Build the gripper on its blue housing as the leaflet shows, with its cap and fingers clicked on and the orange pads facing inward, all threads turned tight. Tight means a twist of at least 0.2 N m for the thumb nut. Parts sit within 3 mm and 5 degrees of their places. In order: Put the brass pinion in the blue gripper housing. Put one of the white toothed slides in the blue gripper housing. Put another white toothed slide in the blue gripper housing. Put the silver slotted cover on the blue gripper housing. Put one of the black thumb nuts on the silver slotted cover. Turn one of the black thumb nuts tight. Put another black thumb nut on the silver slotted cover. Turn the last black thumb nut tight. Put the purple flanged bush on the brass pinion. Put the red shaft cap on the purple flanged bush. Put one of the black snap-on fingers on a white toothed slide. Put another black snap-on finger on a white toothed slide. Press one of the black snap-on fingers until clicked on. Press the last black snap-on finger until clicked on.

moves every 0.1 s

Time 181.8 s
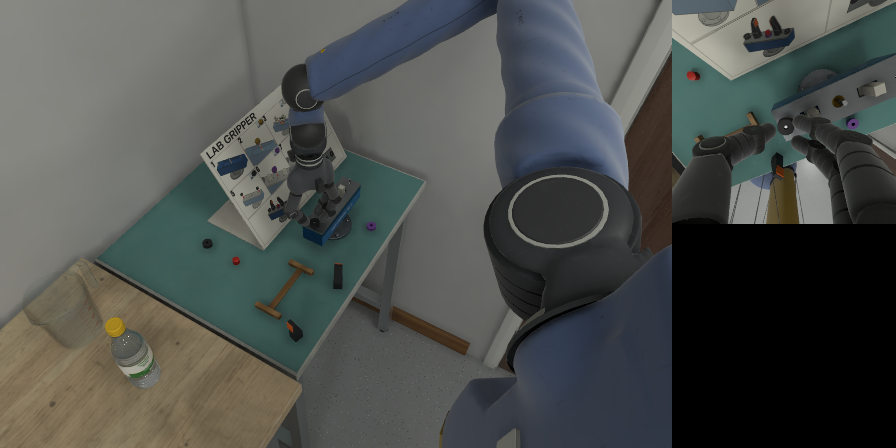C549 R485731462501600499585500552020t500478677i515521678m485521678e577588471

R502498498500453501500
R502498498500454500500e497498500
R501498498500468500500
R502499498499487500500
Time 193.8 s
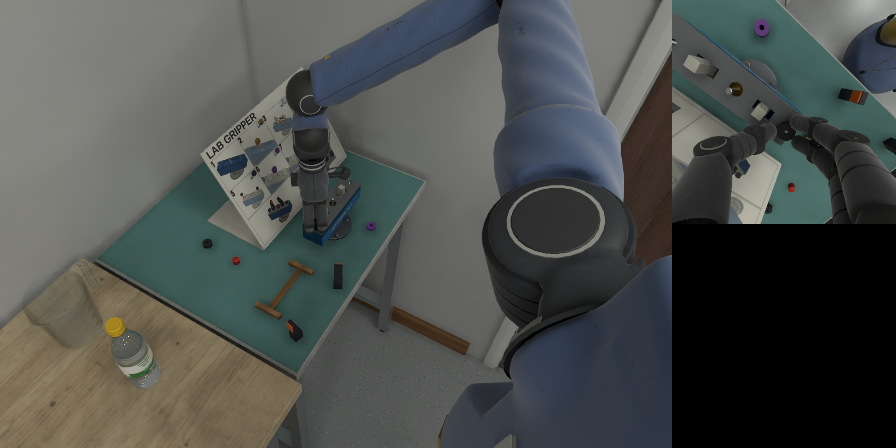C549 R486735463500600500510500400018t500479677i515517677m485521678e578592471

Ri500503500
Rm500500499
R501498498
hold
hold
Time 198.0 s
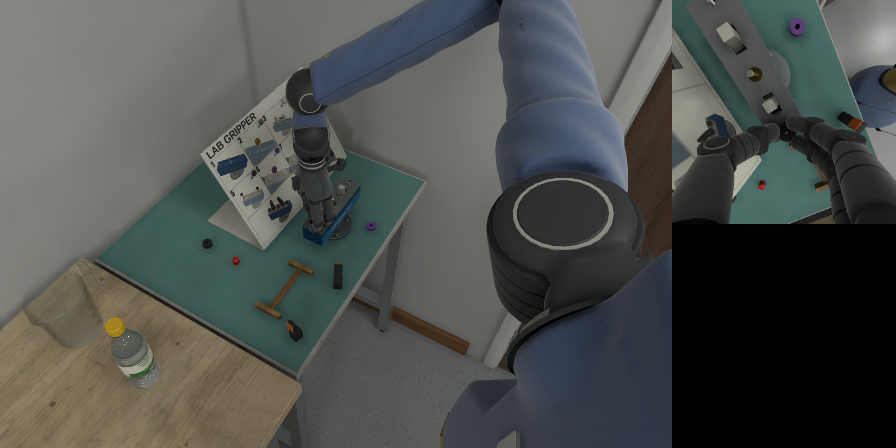C549 R486735464500600499544499410011t500483676i515512676m485521678e578592471

R499501498500506500500t500502499
R498501498t500503499m500488497
Rt500504499i500506503m500488496
Rt500505498m500487496
Rt500504499i500504502m500490497
Rt500501499i500501500m500497499
R498500498t500499500m500501500
Rt500497500i500503500m500502500
Rt500496500i500504500m500503500
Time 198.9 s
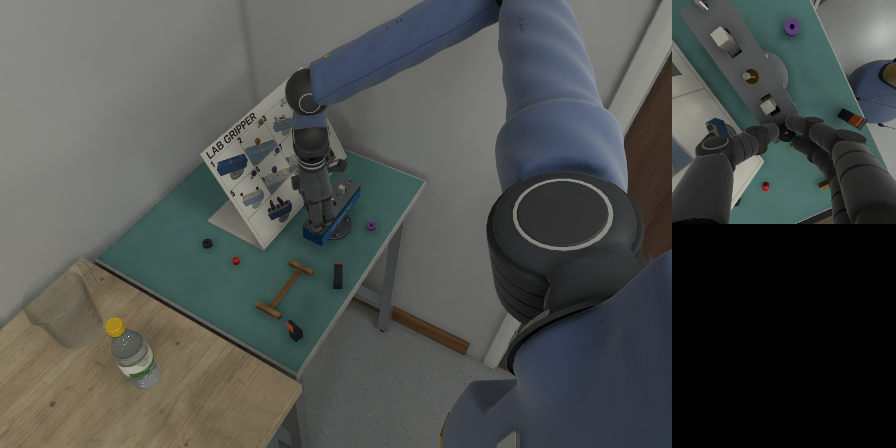C549 R486735464500600499541499409012t500482675i515511675m485522678e578592471

hold
R498499498i500504501
Ri500505502m500501500
hold
Ri500505502
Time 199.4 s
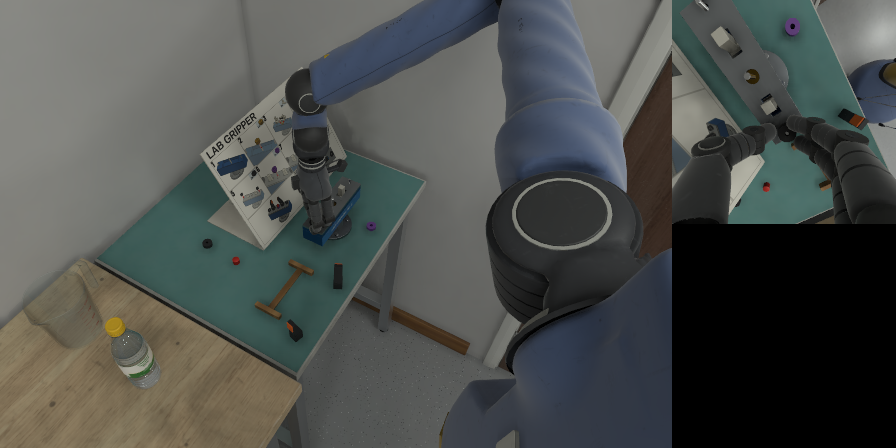C549 R486735464500600500541499409018t500479675i515513674m485525679e578592471

R498499497500497500500i500506502
R498499497500480500500m500498500
R498499497500462501500i500506503
R498499497500453501500i500505503e496500500
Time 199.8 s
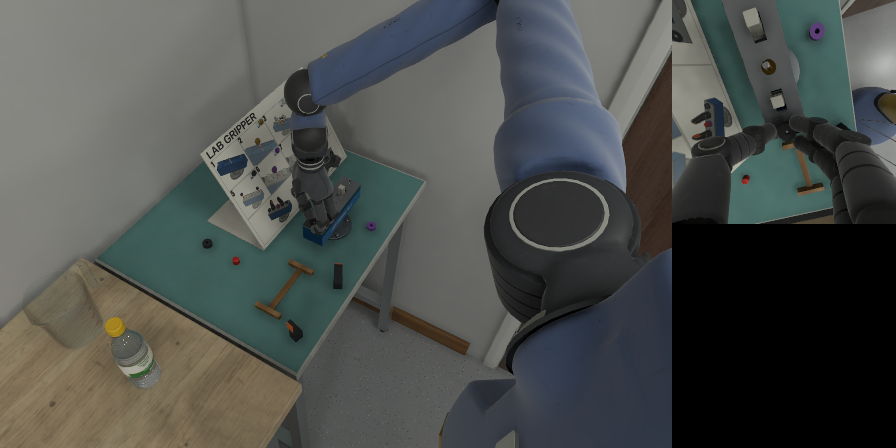C549 R485735463500600500564500424019t500479675i515516675m485524678e577591471

R500500497500450500500i500504502
R500499498499450500500
R501498498499455500500i500499499
R501499498500472500500t500499501i500500499e499499501
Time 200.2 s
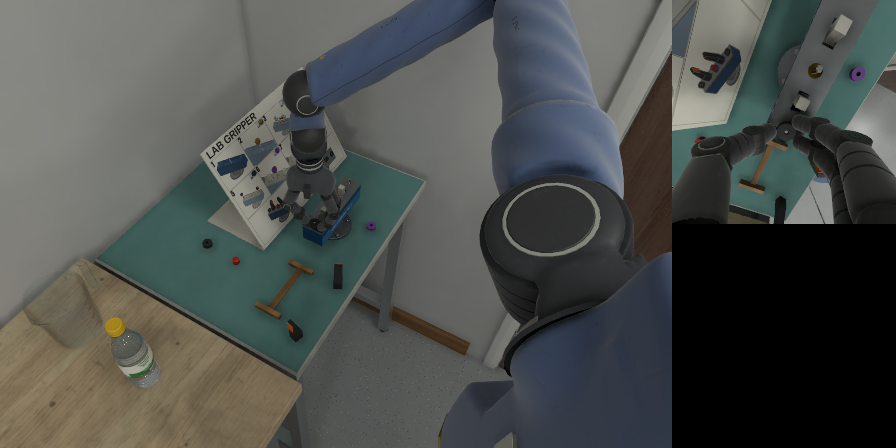C549 R485735463501600499600499490020t500479675i515519677m485523678e575590471

hold
R500498499
hold
Rt500503501i500500502m500495500
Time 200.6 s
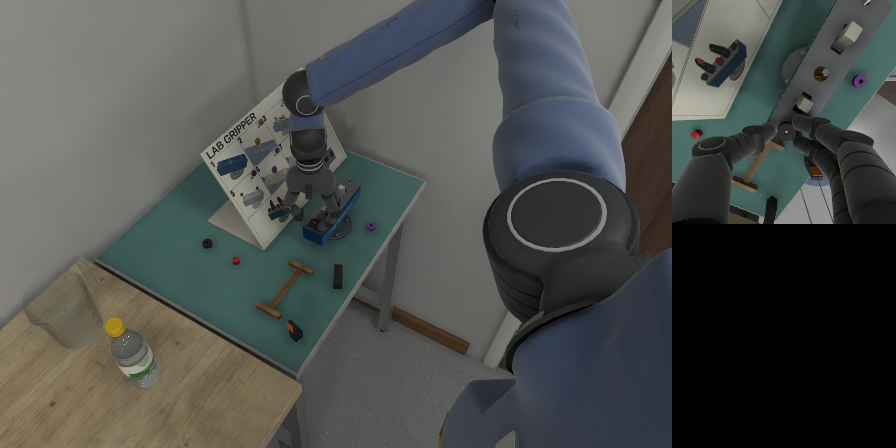C549 R485735463500600499600499494021t500478676i515520676m485523678e575590471

R501499499t500504501i500499502m500494500
Rt500505500i500498501
Rt500501499i500495500m500499499
Rt500501499i500495500
R501499499500505500500t500507498i500497499m500494498
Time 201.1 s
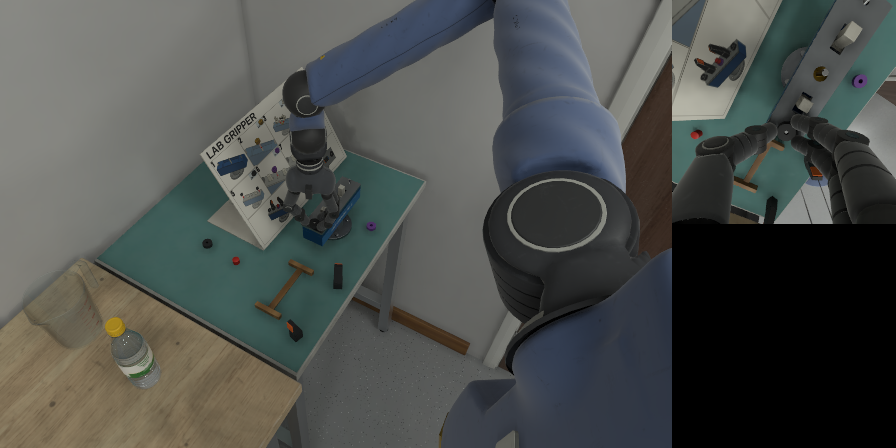C549 R485735463501600499600499493017t500480677i515518678m485521678e575590471

R500499498500512501500t500515494i500492496m500487496
R500499498500520501500t500519492i500489495m500484495
R500499497500526500500t500518492i500488495m500483494
R500498497500530500500t500519492i500487495m500482494e498506500
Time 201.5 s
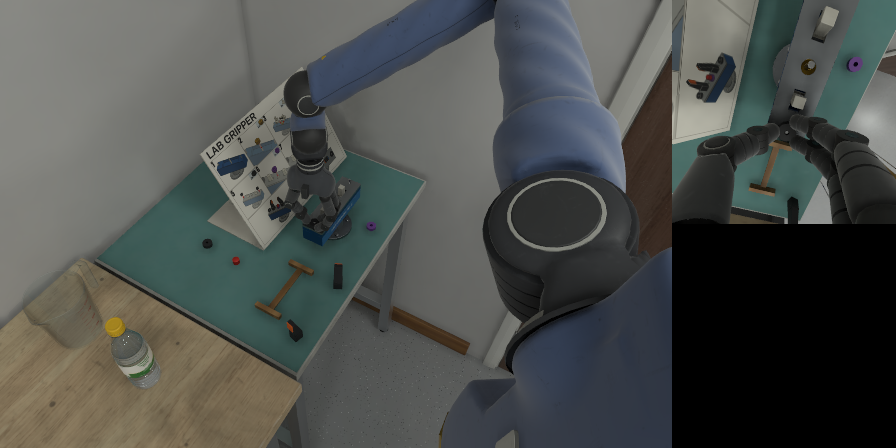C549 R485736463500600499594500467012t500483676i515517677m485518678e575590471

R499498497500532500500t500521491i500485494m500482493
R499498497500530500500t500521490i500485494m500482493
R499498497500526500500m500481492
R499499497500519500500m500480492
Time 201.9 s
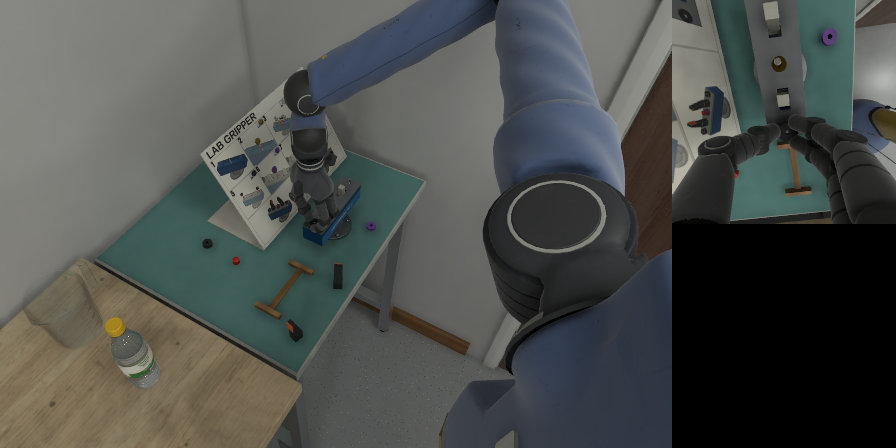C549 R485735463500600500573500431010t500484676i515514677m485519678e576591471

R498499497500512500500
hold
hold
Rt500516493i500491496m500484494
Rt500505498i500497499m500495498
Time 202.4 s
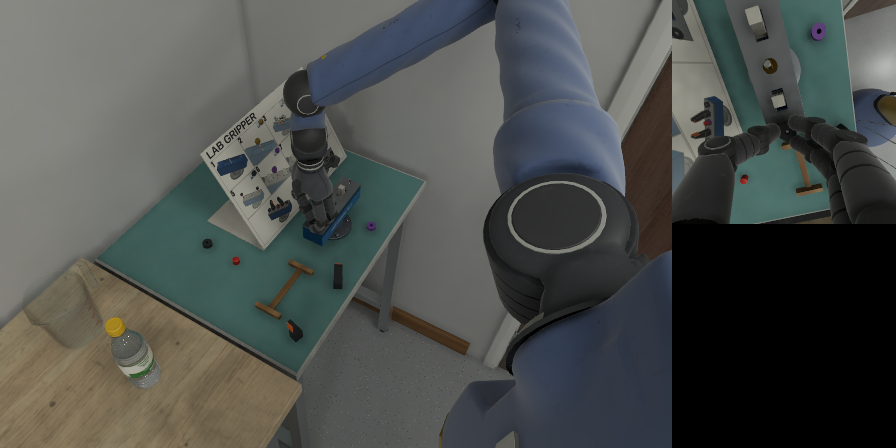C549 R485735463500600500566500425010t500484676i515514677m485519679e576591471

Rt500499500i500501500m500501500
Rt500498500i500502500m500502500
Rt500497500i500503500m500503500
Rt500496500i500505500m500503500
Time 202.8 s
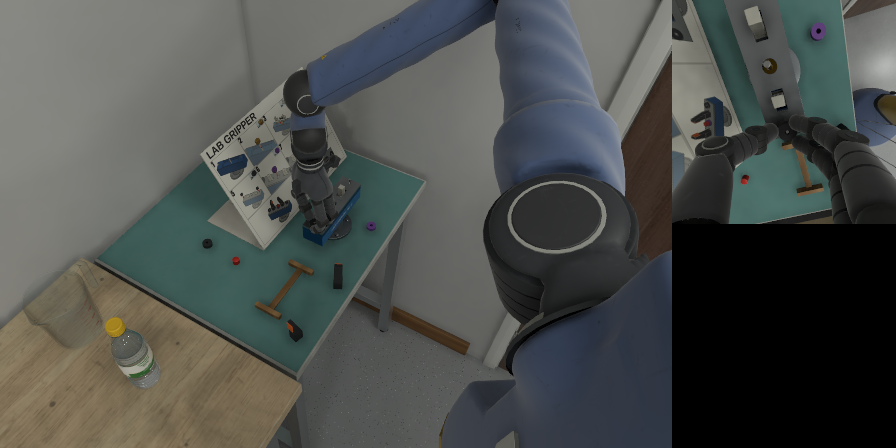C549 R485735463500600500565500424015t500481676i515516676m485522679e576591471

R498499496t500490500i500512501m500507499
Ri500514501m500505499
Ri500514502
Ri500507502m500501500
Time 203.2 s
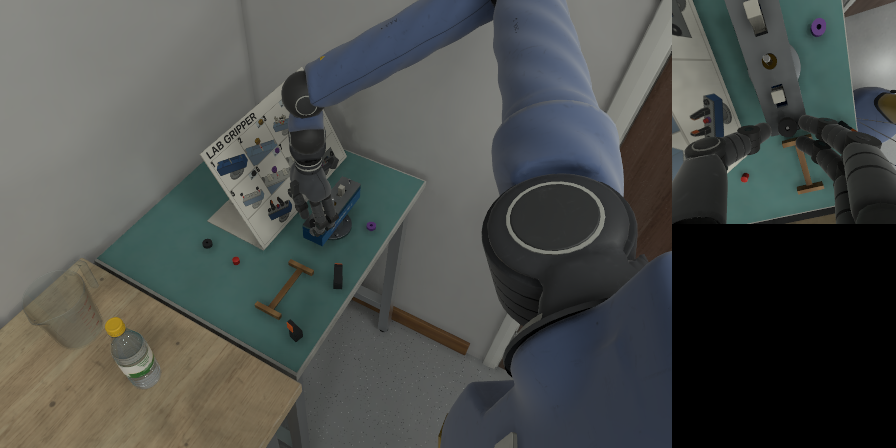C549 R484735462500600500565500424034t500472676i515530678m485527678e576591471

Rt500500501i500500501
Ri500497500
R501497498500501500500
R498489493502503501500i500498500m500499500
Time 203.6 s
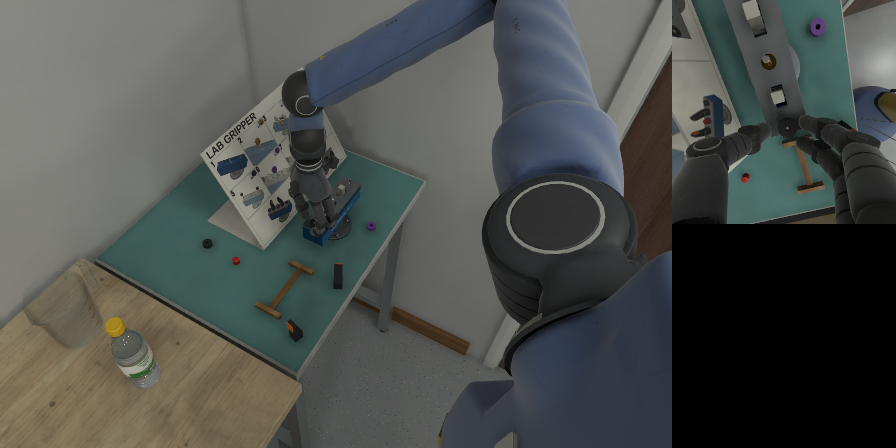C549 R484735462500600500564500423034t500472677i515528678m485528678e576591471

R494482486504506503500e506503499
R489483474510512507500i500499500
R484487462515518512500
R479491454513523514500
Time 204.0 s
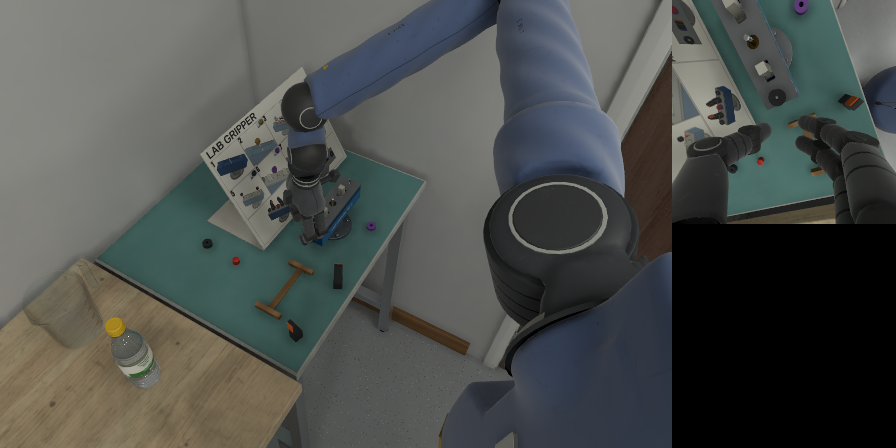C549 R478729450489598517545520413033t500472677i515527678m485527678e577592471

R475494451507527515500
R472497455499530513500
R469499457494532511500
R465502461491534510500
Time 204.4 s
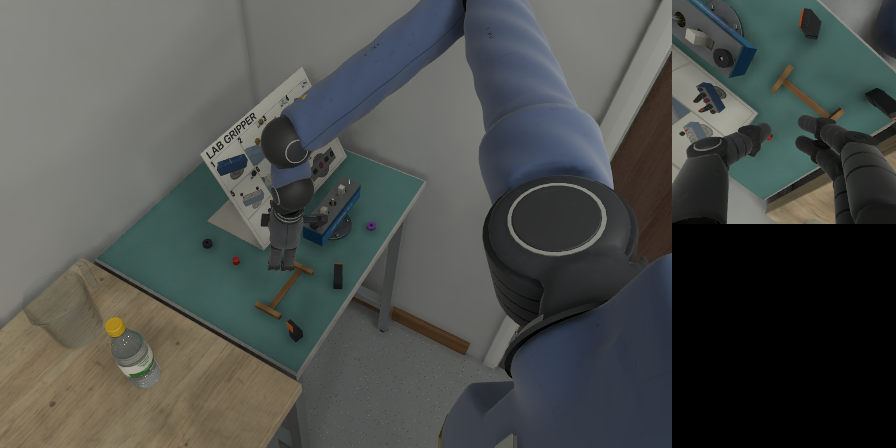C549 R467728434481596522505523403032t500472677i515527678m485527678e562597473

R461504466490536510500
R455506476490538511500
R452509491490539511500
R453511507490539511500e469507497
